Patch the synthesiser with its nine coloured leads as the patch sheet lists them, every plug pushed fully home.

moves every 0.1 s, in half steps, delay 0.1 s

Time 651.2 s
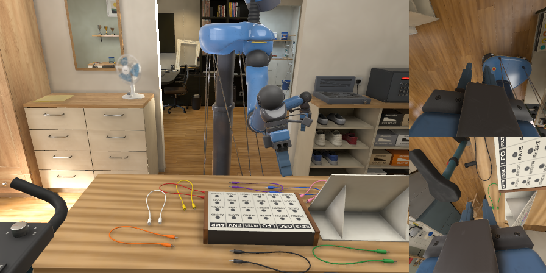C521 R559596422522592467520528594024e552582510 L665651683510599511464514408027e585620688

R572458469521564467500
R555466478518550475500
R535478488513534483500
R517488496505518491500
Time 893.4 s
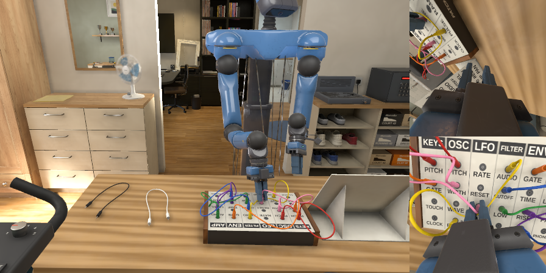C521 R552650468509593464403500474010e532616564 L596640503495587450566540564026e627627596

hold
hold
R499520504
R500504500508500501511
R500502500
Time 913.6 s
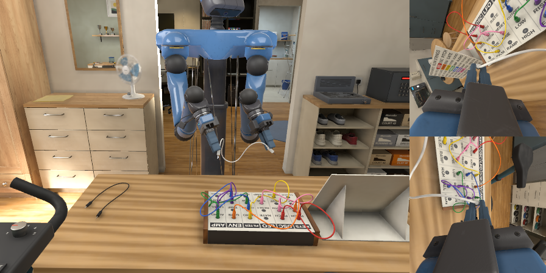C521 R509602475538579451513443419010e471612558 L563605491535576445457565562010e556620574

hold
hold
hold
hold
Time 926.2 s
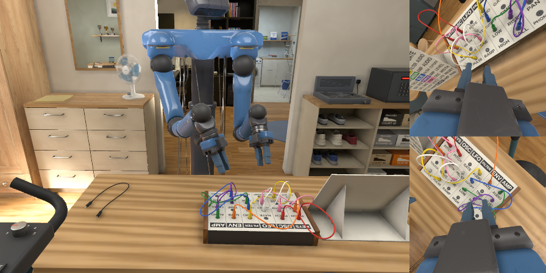C521 R512620469539587469439500421021e463604552 L555626496507579439436550558028e547627596

B501438500
B501436500
B500436500
B500437499
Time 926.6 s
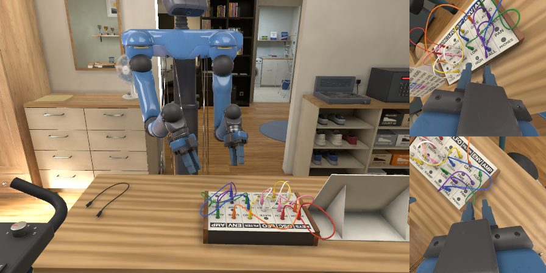C521 R484619469539587469439500421021e435604552 L527626496507579439436550558028e520627596

B501439499
B501443500
B500448500
B500453499
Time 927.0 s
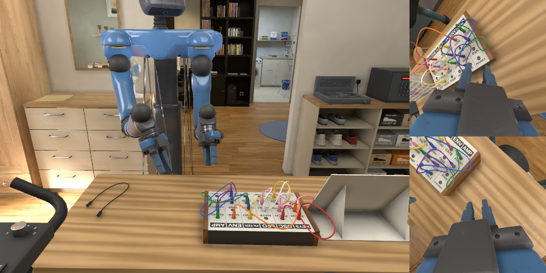C521 R457619468539587469439500421021e408604552 L500626496507579439436550558028e492627595

B501460499
B501468500
R504500500 B500477500
L506502500500500500500 B500486500
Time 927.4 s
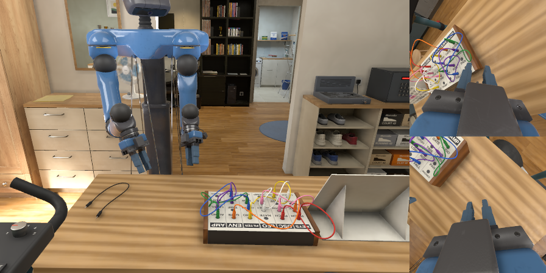C521 R440619468539587469438500421021e390604551 L482626495507579439436550558028e474627595

B500494500
hold
hold
hold
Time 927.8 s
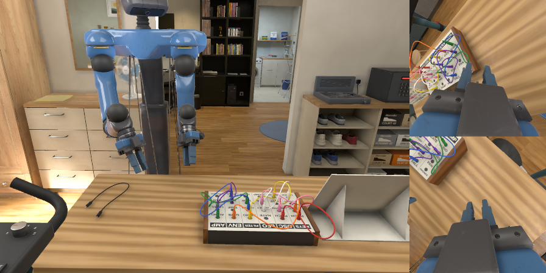C521 R438619468539587469439500421021e386604551 L481626495507579439436550558028e470627595

hold
hold
R479502498493492506507 L482502495501508492500 B500500500
R455508496486482514500 L464506488501520481500
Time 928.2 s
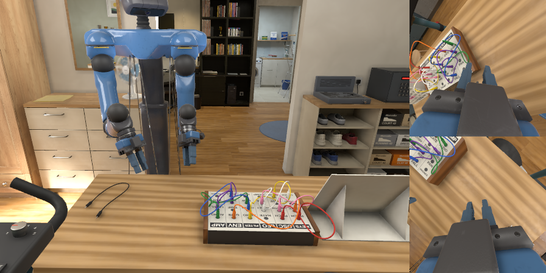C521 R437619468539587469439499421021e386604551 L480626495507579439437551559028e470627595

R423514494476470523500 L437508480502534467500
R397516495470460534500 L412508477502546456500
R377518496469452542500 L395506477502552449500
R370518500470450546500 L388506481500556444500
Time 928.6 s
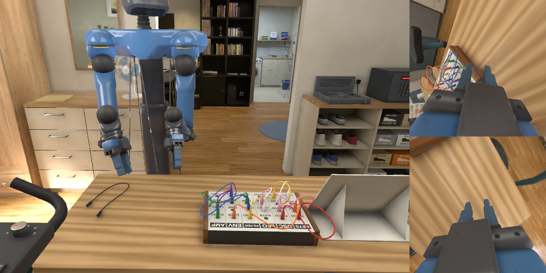C521 R419623467530587461464473411028e380609555 L465628491512578438473562573028e468627594

R371518502471450549500 L388510481498558444500
R372518505476448551500 L390516480495556445500
R370516504481448555500 L393522478494556444500
R370516504485450556500 L393530478494556444500
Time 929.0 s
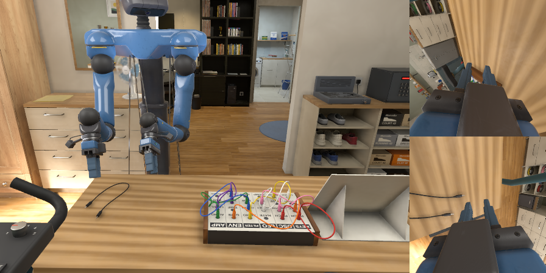C521 R390627467514587452514451414028e370615562 L440631486516570431533563571028e462626591

R376516506489452556500 L395538479494556444500
R386516508493456551500 L396542482491556445500
R413512510496466539500 L396550486490558447500
R445506509498478527500 L397554491490558447500
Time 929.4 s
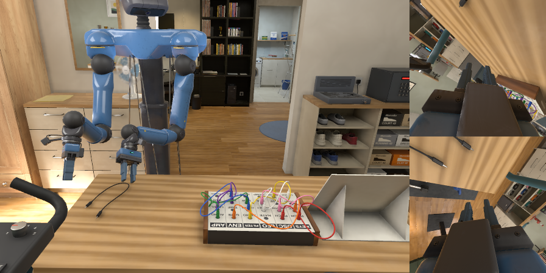C521 R364630468498585448560459431028e363619568 L416640482512559421581540542028e457625590

R474502505501488515500 L401554501489554449500
L409552508491550456500
L432540510493538467500
L457526507495526479500
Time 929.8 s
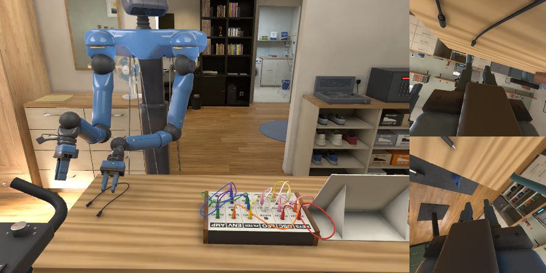C521 R358631469494585447569465436028e362620570 L395651482500551414600507504028e452624589

L479514505497514490500
hold
hold
hold
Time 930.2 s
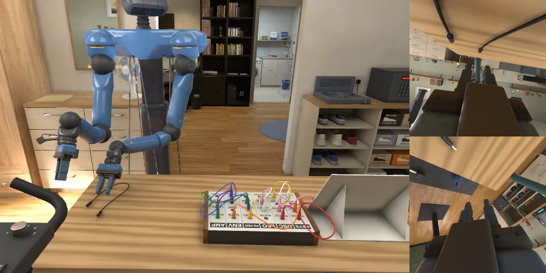C521 R359631469494585447569465436028e362620570 L391654483496550413600500495028e451624590

hold
hold
L501510481
L500524461
L499538446500502500500
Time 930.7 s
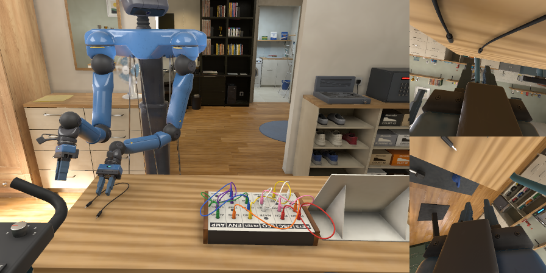C521 R359631469494585447569465436028e362620570 L391655481496550413600500495028e450624589

L499546440
L503540454500502500500
L500530477
L500518494
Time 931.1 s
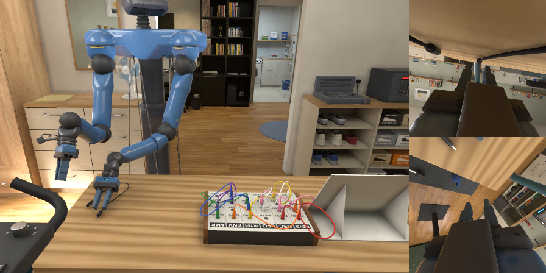C521 R359631469494585448569465436028e362620570 L391664470495550413600500494028e446620580

L500508500
L500504500
L500502500
hold
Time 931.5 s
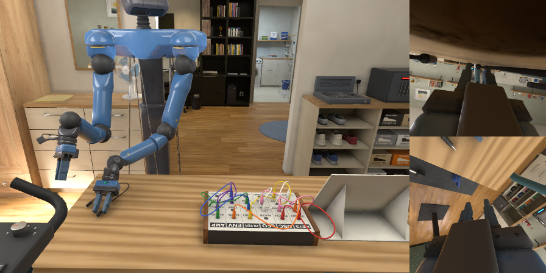C521 R359631470494585447569465436028e362620570 L391666469495550413600500494028e445620579

L500502500502500501472
hold
L500502500500500500500
hold
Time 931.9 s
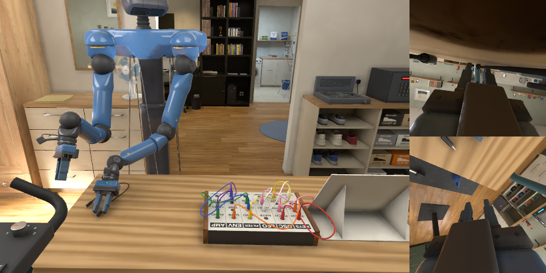C521 R359631469494585447569465436028e362620570 L391666469495550414600500494022e445620579

hold
hold
hold
hold
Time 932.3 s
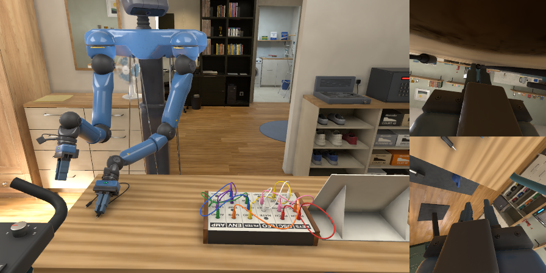C521 R359631469494585447569465436028e362620570 L391666469495550413600500494010e445620579

R507512509495498507500 L500480500
R516526521492496514500 L504454500
R524542543487492523500 L531430514493496506500
R533552564481484533500 L561422532484492513500
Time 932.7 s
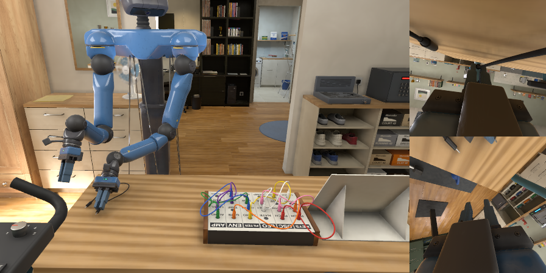C521 R361635472489582444572468439028e363622575 L392660469495550413600500494010e446620580

R539556577474476541500 L587434548478492517500
R541554582470470546500 L598448557476492519500
R542552580472462545500 L580464550479492516500
R541548573476460540500 L552474533486494510500
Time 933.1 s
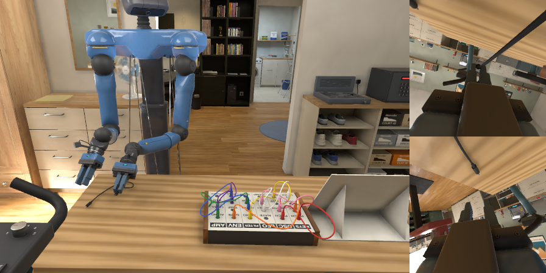C521 R370647490478564426590484460028e362628604 L411647480494536407599513499010e460627596

R532536555480466529500 L524486516
R523522535487476517500 L506498502497498501500
R513510516495488507500
hold
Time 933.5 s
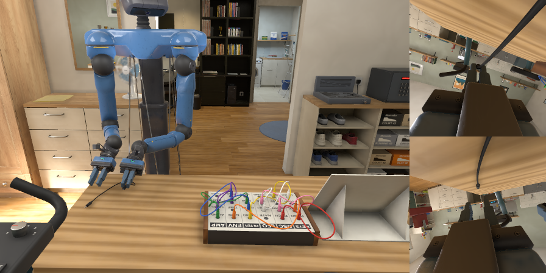C521 R376654500485550415598499483028e355626624 L415644483495531405599516500010e466628603

R502500501500500500500
hold
hold
R496510481500504500500
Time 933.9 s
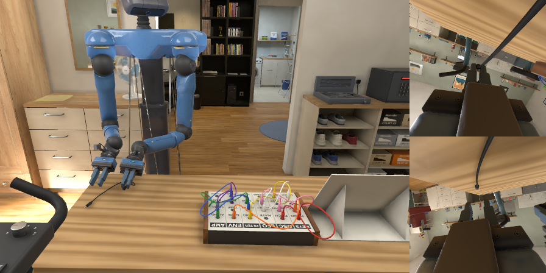C521 R376654501486550415599500483028e354626625 L415645483495531405599516500010e466628603

R494524459500508500500
R491538439502512501500
R492546431502514501500
R494540448
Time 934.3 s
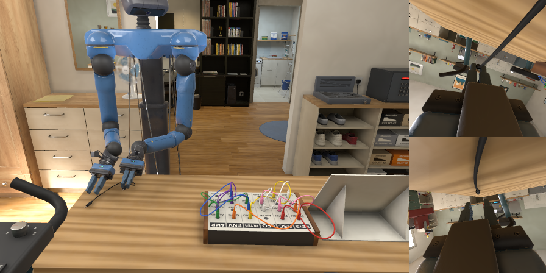C521 R375660490480550416597500476028e358627617 L415645483495531405599516500010e466628603

R495530474
R496518494
R499510502
hold
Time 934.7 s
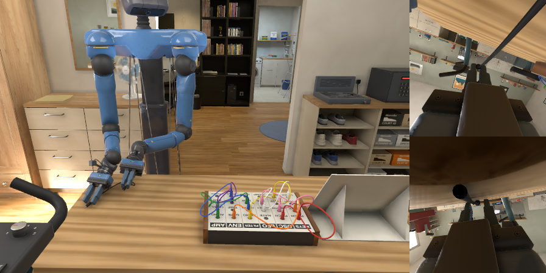C521 R374666485478550416597500474028e361628609 L415645483495531405599516500010e466628603

hold
hold
R500502500500500500472
hold
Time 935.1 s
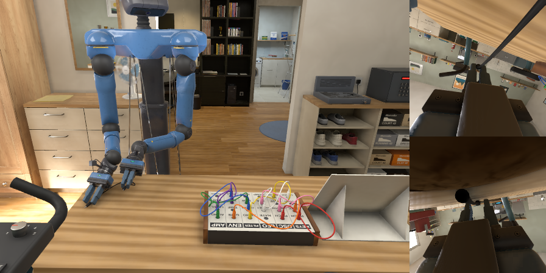C521 R374666485478550416597500474028e361628609 L415645483495531405599516500010e466627603

hold
hold
L500500500
hold
hold
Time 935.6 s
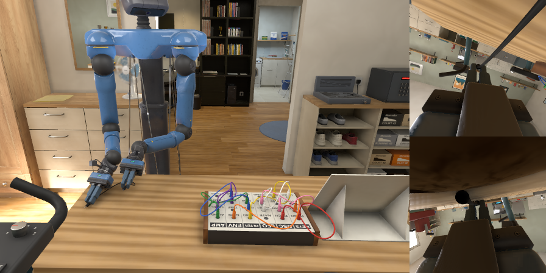C521 R374666485478550416597500474010e361628609 L415645483495531405599516500010e466628603

hold
R500486500 L513486494501492509500
R500464500501502498500 L526472488503484520500
R504432495500508489500 L542454486505470532500
R511410489498516478500 L558440488507460543500
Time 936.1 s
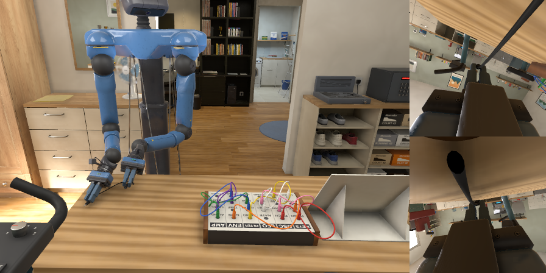C521 R374663485478550416597499474010e361628609 L418642481498532405597523506010e465627602

R520402480498526461500 L566432491507454554500
R532402472498536444500 L570432497506450558500
R542406473499540435500 L566436508507450560500
R546412479500540434500 L560440516507452560500
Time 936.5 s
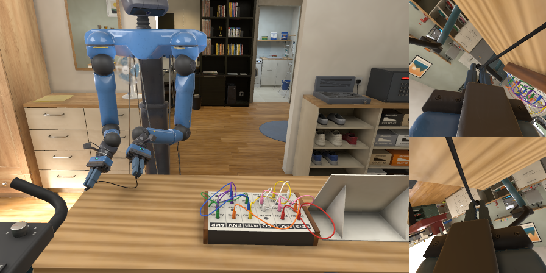C521 R378642481478556420585472456010e364627601 L432627480516539409574556538010e463627598

R552412488502538432500 L557442526507452560500
R557410496506536434500 L552444533507454560500
R559412503508534439500 L545448540508456559500
R555418508509530443500 L535454543507460554500
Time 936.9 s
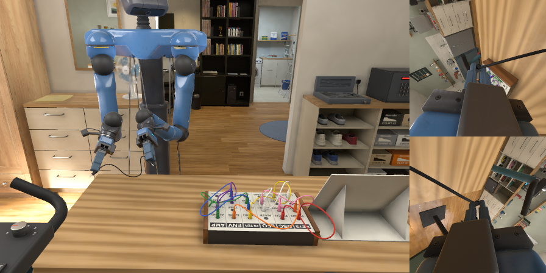C521 R390622478486567427545438435010e371624584 L444615485525554420523577559010e461626592

R541438511507522458500 L525468535504470540500
R526460510506514474500 L514480525503480527500
R513480505503506486500 L506490513501490513500
hold
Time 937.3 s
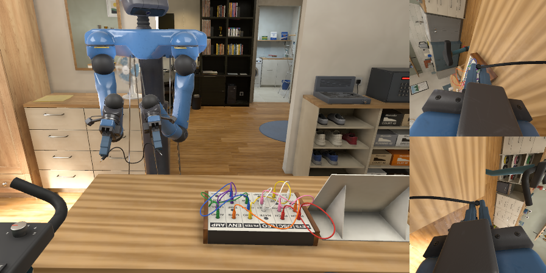C521 R399609480497573432512433427010e377620573 L450607493524564427484576563010e460625588

R498500499500500500500 L500498500500500500500
hold
hold
hold
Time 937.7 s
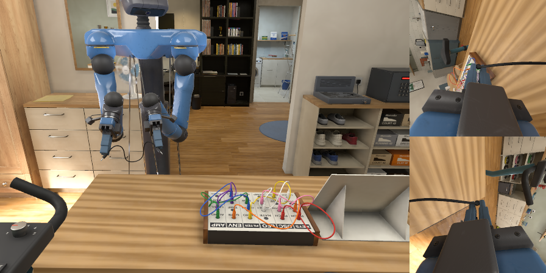C521 R400608480498574433510433426010e377619573 L450607493524565428482576563010e460625587

hold
B500501500
B500507500
B500516500
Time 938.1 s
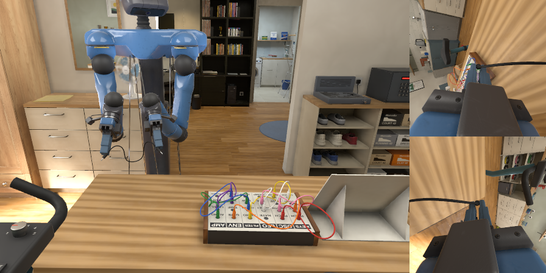C521 R400608480498574433510433426010e377619573 L450607493524565428482576562010e460625587

B499528500
B499538501
B499546501
B499550500
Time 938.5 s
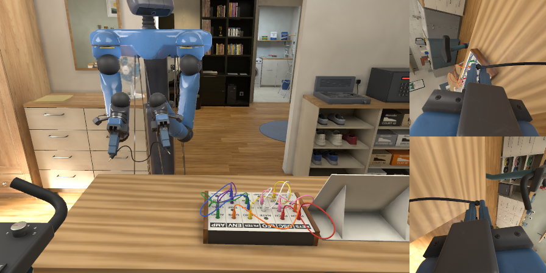C521 R410608480498574433510433426010e388619573 L460607493524565428482576563010e471625587

B499554500
B499554500
B499553500
B499549501
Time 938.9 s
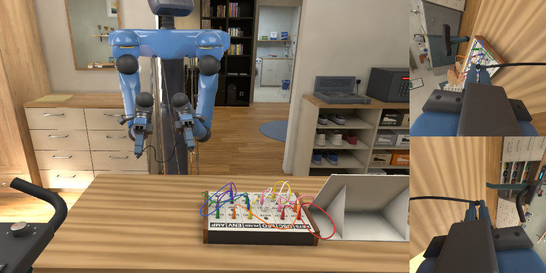C521 R435608481498574433510433426010e412619573 L485607494524565428482576562010e495625588

B499543501
B499535500
B500527500
B500516500
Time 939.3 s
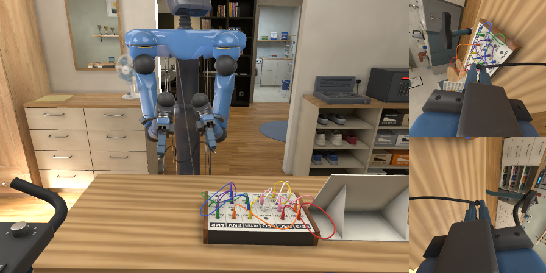C521 R455608481498574433510433426010e431619574 L506607495524565428482576562010e514625589

B500506500
hold
hold
hold
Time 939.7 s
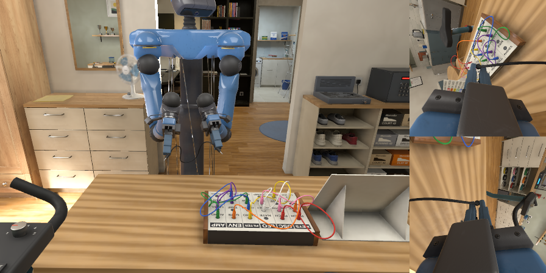C521 R459608481498574433510433426010e436619574 L510607494524565428482576562010e519625589

hold
hold
hold
hold
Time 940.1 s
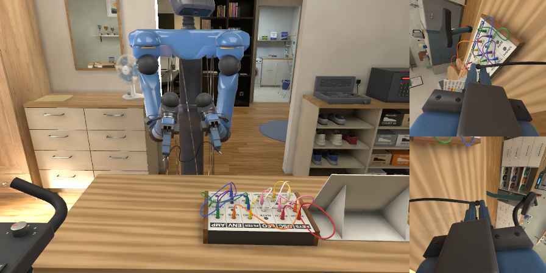C521 R459608481498574433510433426010e436619574 L509607495524565428482576562010e518625589

hold
hold
hold
hold
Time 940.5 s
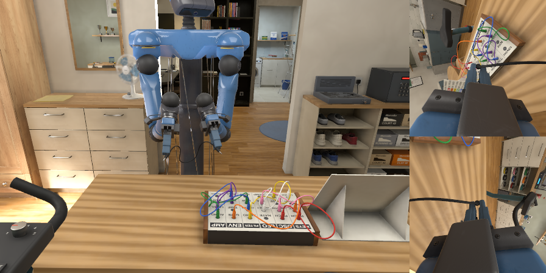C521 R459608481498574433510433426010e436619574 L509607495524565428482576562010e519625589

hold
R513504499502506490500 L517502496500490511500
R529508496504516478500 L536506490502478524500
R552514494509526465500 L561510485502464539500
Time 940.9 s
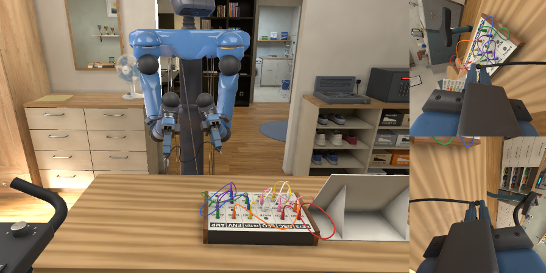C521 R460608481499574433507433426010e436619574 L511607494524566429478575562010e519625588

R571520493514534452500 L584514481504452551500
R581522495519542445500 L600512485503444559500
R586520499524548443500 L604506490501440560500
R587520503526550443500 L603502499499440558500
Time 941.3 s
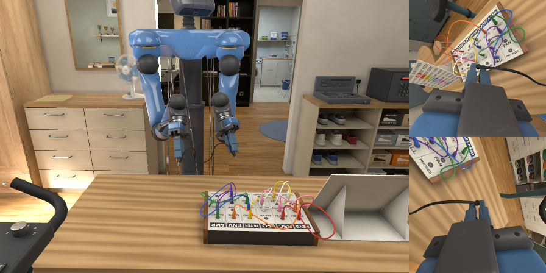C521 R474612480509579440466445423010e440617570 L528610491521576438433557548010e524623581

R588524504529550447500 L599498505502444552500
R589534502532552450500 L576496508500456539500
R589546497530550456500 L551496507499470525500
R571570482519532473500 L525498503499484513500
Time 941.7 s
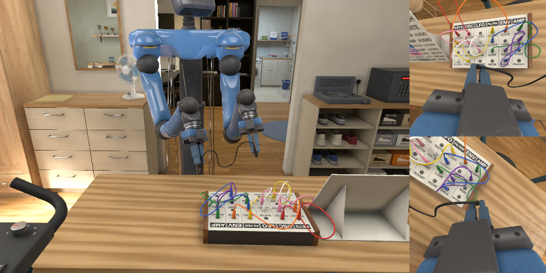C521 R494619480521586453423484438010e447612565 L548610491514583445404525513010e533621575

R551590468509514488500
R531588465502504494500
R518574470
R510554480
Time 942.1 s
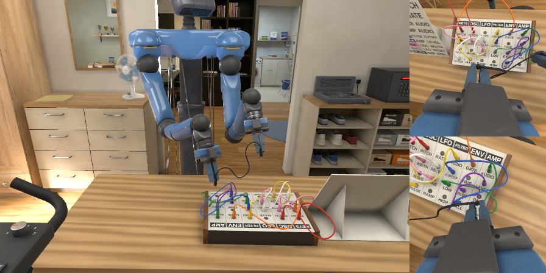C521 R506636475525587458413500450010e450610563 L552610491513583446402519506010e534621575

R505534487 L499498502
R500516494
R499504497
hold
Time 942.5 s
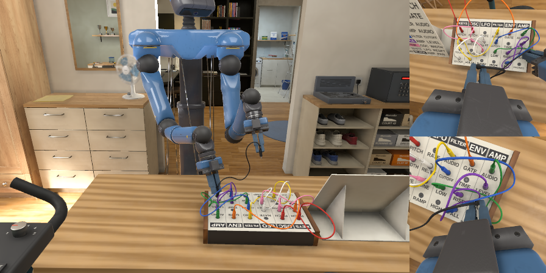C521 R508645471525587457414500450010e450609562 L552610491513583446402520506010e534621575

hold
hold
hold
hold
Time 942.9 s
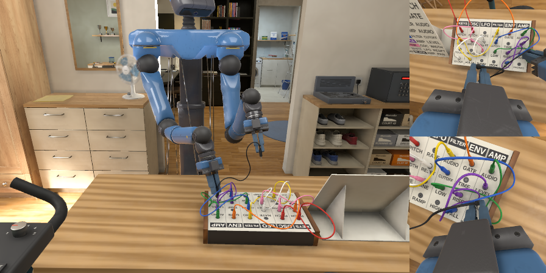C521 R508645471525587457414500450010e450609562 L551609491513583446402520507010e534621575

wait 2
R498506499
R498512499
R500514500
R499512502
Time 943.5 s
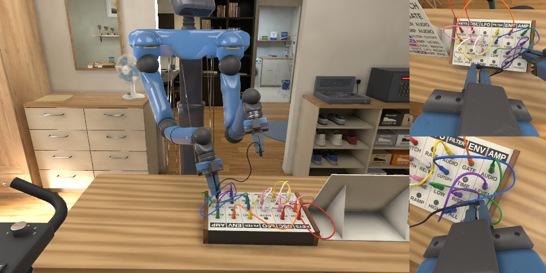C521 R508646471525587457414500450010e450609562 L552609491513583446402520507010e534621575

R499510502
R500510500
hold
hold
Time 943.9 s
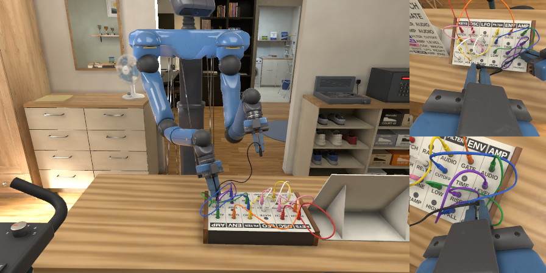C521 R508648471525587457414500450010e450609563 L551609492513583446402520507010e534621575

hold
R500512500
R497518501
R497526501
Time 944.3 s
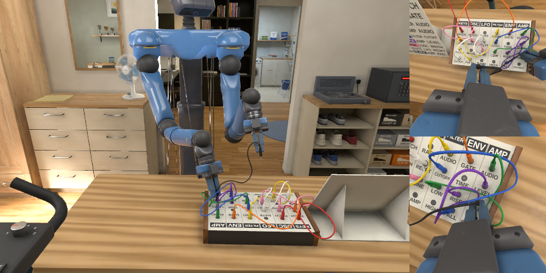C521 R508649471525587457414500450010e450610563 L551609492513583446402520507010e534621575

R497530503
R496538505
R495546507
R495546507
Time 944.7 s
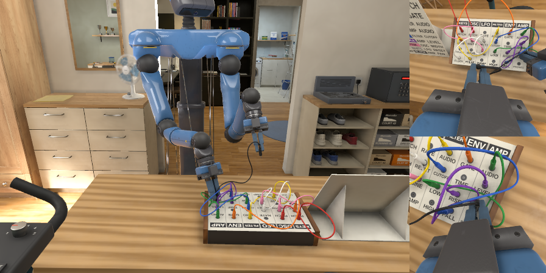C521 R508651471527585454414500450011e449610564 L551609492513583446402520506010e534621575

R495544507
hold
hold
R497524503
